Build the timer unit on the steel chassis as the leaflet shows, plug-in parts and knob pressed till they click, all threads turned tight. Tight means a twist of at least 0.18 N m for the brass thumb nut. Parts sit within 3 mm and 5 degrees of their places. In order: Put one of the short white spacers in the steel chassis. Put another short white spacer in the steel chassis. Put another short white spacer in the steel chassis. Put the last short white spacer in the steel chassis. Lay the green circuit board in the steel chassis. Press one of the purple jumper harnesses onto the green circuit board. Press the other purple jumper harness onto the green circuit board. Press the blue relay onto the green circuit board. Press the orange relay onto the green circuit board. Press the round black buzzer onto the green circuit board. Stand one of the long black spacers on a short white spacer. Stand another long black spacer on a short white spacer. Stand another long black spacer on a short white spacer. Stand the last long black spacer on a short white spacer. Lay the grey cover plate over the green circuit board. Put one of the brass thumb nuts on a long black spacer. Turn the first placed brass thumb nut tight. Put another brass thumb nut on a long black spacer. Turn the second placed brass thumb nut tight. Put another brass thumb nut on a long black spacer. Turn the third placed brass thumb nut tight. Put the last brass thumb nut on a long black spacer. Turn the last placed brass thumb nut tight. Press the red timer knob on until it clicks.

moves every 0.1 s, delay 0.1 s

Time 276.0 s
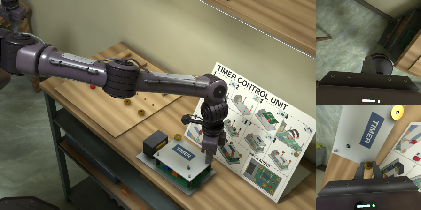C542 R540811524499600500543500590023e472715509 L350798691500600500589500455000e290703655

R498499499500554500500
R498499499500555500500
R498499499500555500500
R498499499500554500500
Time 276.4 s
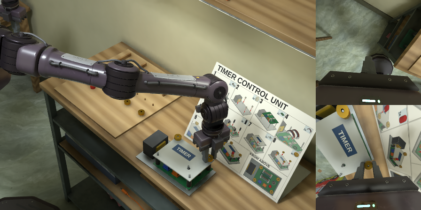C542 R540811524500600501596500529023e472716509 L350798691500600500589500455000e290703655

R498499499500554500500e502500504
R498499499500555501500
R497499499500555501500
R497499499500554501500
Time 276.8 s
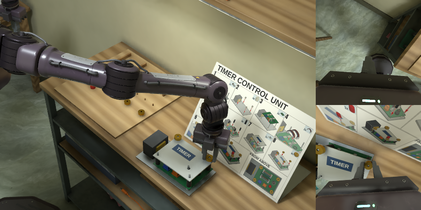C542 R541811524500600501590500457023e472715509 L350798691500600500589500455000e290702655

R497499499500554501500
R497499499500555501500
R497499499500555501500
R497499500500551501500
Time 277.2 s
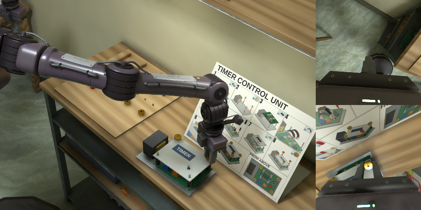C542 R541811524500600500519500402023e472717509 L350798691500600500589500455000e290702655

R497499500500531500500
R497499500500511500500
hold
hold
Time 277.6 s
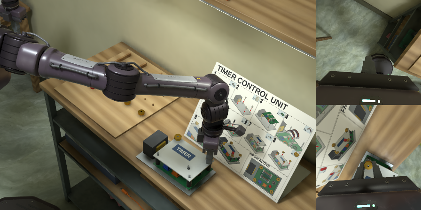C542 R541811523500600500481500402023e472717509 L350798691500600500589500455000e290702655

R497499500500501500510
R497499500500501500509
hold
hold
R498497500
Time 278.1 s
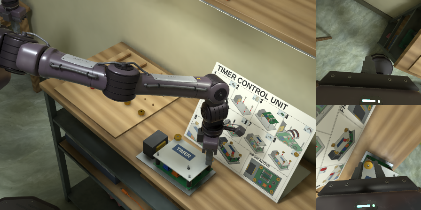C542 R540811524499600500481500402032e472717509 L350798691500600500589500455000e290702655

R497486501500499500500
R494476504501495500500
R483479517501484499500
R471487531500474499500
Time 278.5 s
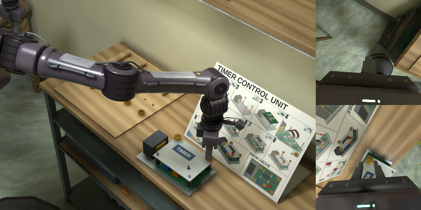C542 R539805526500600501487501401032e471715506 L350798691500600500589500455000e290702655

R465494537499469500500
R465498539500468500503
R466500540500468500500
R465500540500468500500
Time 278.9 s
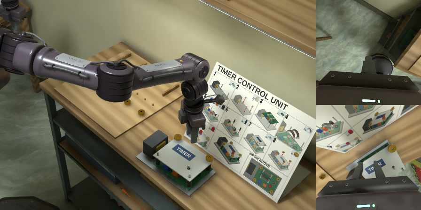C542 R523803545500600500540500408032e469709500 L350799691500600500589500455000e290703655

R465499540500468501500
R465498539500469501503
R465499540500469500500
R465499540501469500500
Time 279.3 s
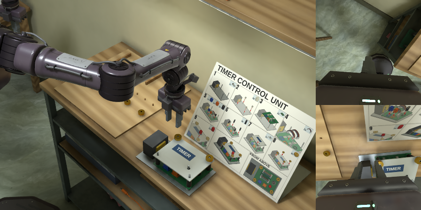C542 R508803563500600500579500438036e471712503 L350798691500600500589500455000e290702655

R465499539501468500500
R465499539500468500500
R465499539500469500500e506513528
R465499539500469500503e505512530
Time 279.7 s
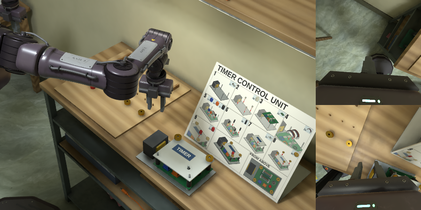C542 R493803581500600500599500483036e473717512 L350798691500600500589500455000e290702655

R465499540500469500500e505508535
R465501540500469500500e504504538
R466505539500468500500e502502539
R467511536500468500500e500500541
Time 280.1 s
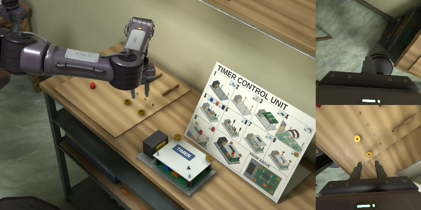C542 R478804599500600500595500532039e475719528 L350798691500600500589500455000e290702655

R472521532500469500500e498502538
R478529526501471500500
R486530515501476500500
R493526505500482500500
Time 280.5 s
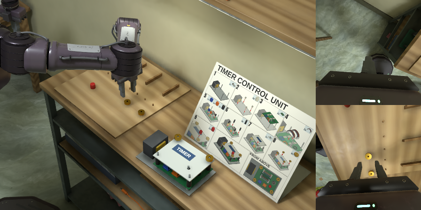C542 R468816611500600500572500569039e473722541 L349799692500600500589500455000e290703655

R497515500500491500500
hold
R499499499501500500500
hold
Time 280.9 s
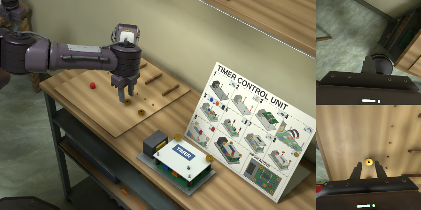C542 R468820611500600500566500575039e473723543 L350798691500600500589500455000e290703655

R499500500
R500506500
R501511500500500499500
R500512499
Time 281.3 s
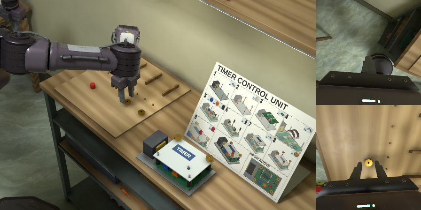C542 R468823611500600500566500575039e473724543 L349799691500600500589500455000e290703655

R500510499500500500461
R499506499
hold
hold
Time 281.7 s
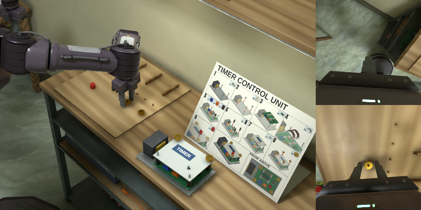C542 R468826611500600500566500575039e472726544 L350799691500600500589500455000e290703655

R500499500
hold
hold
hold
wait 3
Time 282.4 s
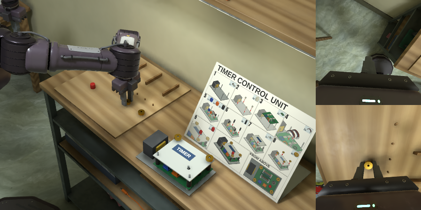C542 R468826611500600500566500575024e472726544 L349798691500600500589500455000e290703655

R500500498
hold
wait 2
R500486498
R500472497500498500500
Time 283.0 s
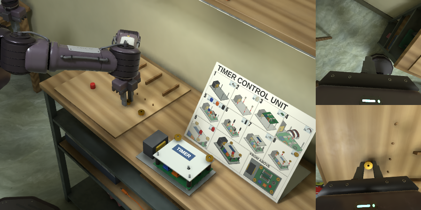C542 R469826611500600500566500575024e472726544 L349798691500600500589500455000e290703655

R502460492501488500500
R504456483500477500500
R508460474499467500500
R512468465499459500500
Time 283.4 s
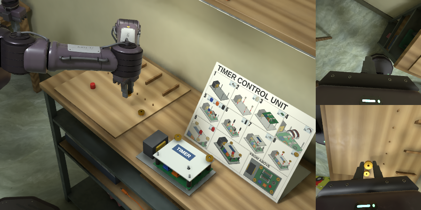C542 R470810608500600501551499586024e474719537 L350799692500600500589500455000e290703655

R515479458500456500500
R516489454500456500500
R516496453500456500500
R516499453500455500500
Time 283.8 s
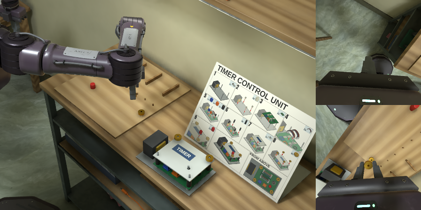C542 R476800590500600500488500599024e474713518 L350798691500600500589500455000e290703655

R516499452500455500500
R516499452500456499500
R517499452500456499500
R516499452499455500500
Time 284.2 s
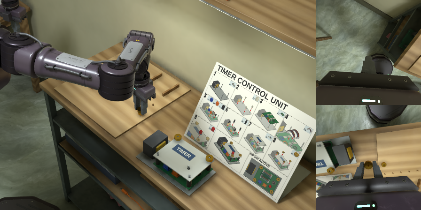C542 R485800566500600501423500563024e467708495 L350798691500600500589500455000e290703655

R516499453499455500500e483495472 Le503501501
R517499453500456499500e482495472
R516499454500456500500e483494476
R515500455500458500500
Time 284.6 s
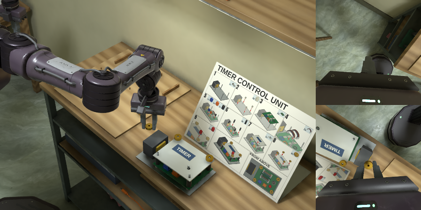C542 R493800545500600500400500501024e458705482 L350798691500600500589500455000e290702655

R513500463500465500500
R509500472500473499500
R504500485499485499500
R501499496500495500500
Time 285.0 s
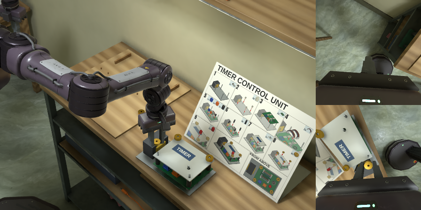C542 R498801530500600500411500455024e454702477 L350798691500600500589500455000e290702655

R499499500500499500500
hold
R498500499500499500500
R499502499500494500500
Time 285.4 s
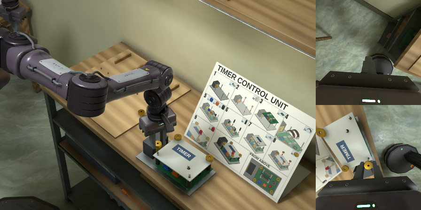C542 R498801530500600500412500453024e454702478 L350799691500600500589500455000e290702655

R499504500500488500500
R499505500500486500500
R499506500500487499500
R499510499500492499500
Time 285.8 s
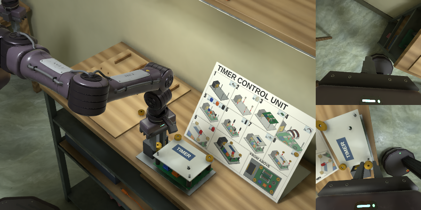C542 R498803530500600500421500438024e455702479 L350798691500600500589500455000e290702655

R499513500
R499513500e505506505
R499511499500500500500
R499506499
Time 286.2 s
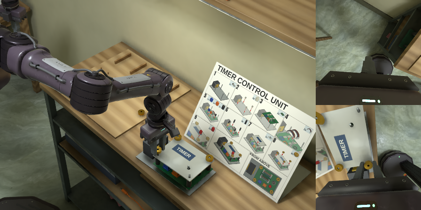C542 R498809530500600500424500434024e456703480 L350799691500600500589500455000e290703655

hold
hold
R499501500500523500500
R499501500500547500500
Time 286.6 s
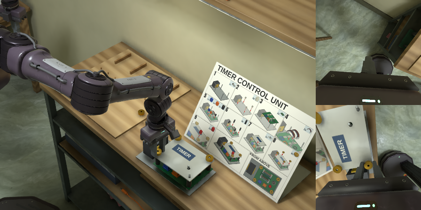C542 R498810530500600500421500438024e457703480 L350798691500600500589500455000e290703655

R499501500500554499500e500506499
R499501500500555500500
R499501500500555500500
R499501500500555499500
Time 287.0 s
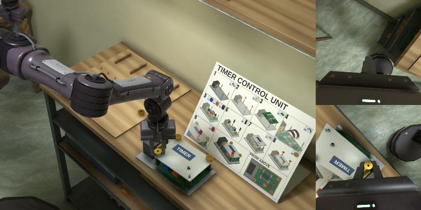C542 R498810530500600500401500515024e456705480 L350798691500600500589500455000e290703655

R500501500501556499500e500506500
R500500500500556499500
R500500500500555499500e501506501
R500500500500555499500
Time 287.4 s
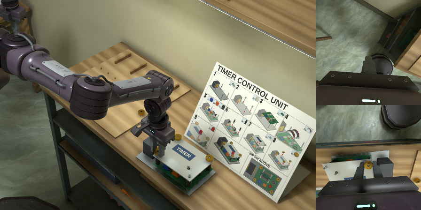C542 R498810530500600500445500584024e456707479 L350798691500600500589500455000e290702655

R500500500500555499500e501505500
R500500500500555499500
R500500500500556499500e501506501
R500500499500556499500
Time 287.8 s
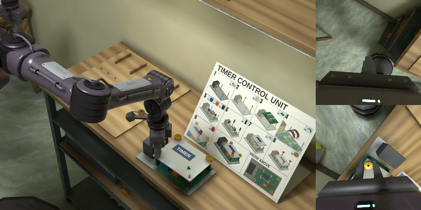C542 R498810530500600500525500597024e455709479 L350799691500600500589500455000e290702655

R500500499500555499500
R500500499500555499500e499508500
R500500499500555499500
R500500499500555500500
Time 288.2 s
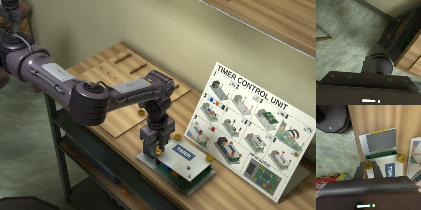C542 R498810530500600500589500546024e454712478 L349798691500600500589500455000e290702655

R500500499500555500500
R500500499500556499500e500506500
R499500499500556499500
R499500499500555500500
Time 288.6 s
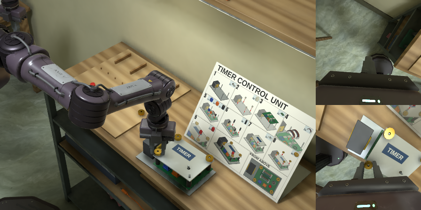C542 R498810530500600500597500475024e454713478 L350799691500600500589500455000e290703655

R499500499500555500500
R499500499500555499500
R499500499500554499500
R499500499500554500500e502497502
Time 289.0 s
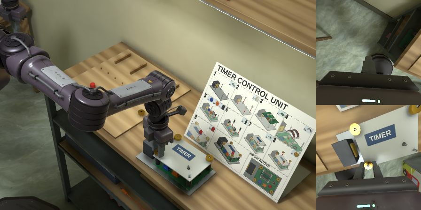C542 R498810530500600500545500411024e454714477 L350798691500600500589500455000e290703655

R499500499500555500500
R499500500500551500510
R499500500500531500507
R499500500500511500500
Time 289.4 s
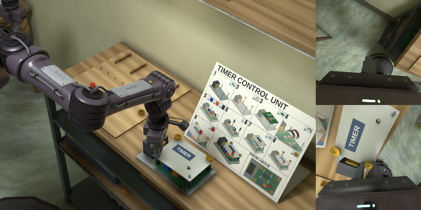C542 R498810530500600500461500408024e454714478 L350798691500600500589500455000e290702655

hold
hold
hold
R498498499500495499500
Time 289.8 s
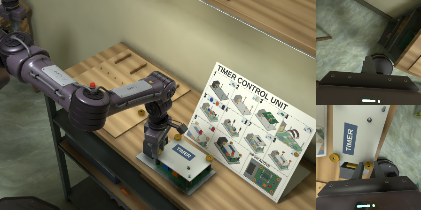C542 R498811530500600500457500410031e454714478 L350798691500600500589500455000e290702655

R498498499500476499500
R498499499500457500500e502498502
R499499500500448500500
R499499500500446500500
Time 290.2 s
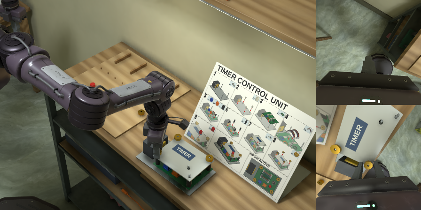C542 R498810530500600500501500400031e454712477 L350798691500600500589500455000e290703655

R499499500500446500500e504495504
R499499499500446500500
R499499499500446500500e502497503
R498499500499446500500
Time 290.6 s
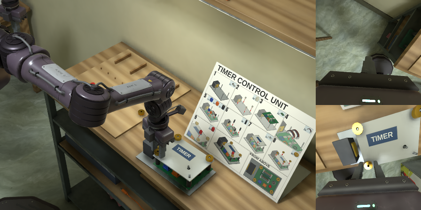C542 R498810530500600500575500434031e455710478 L350798691500600500589500455000e290702655

R499499500500447499500
R499499500500447500500e503497504
R499499499500446500500
R499499500500446500500
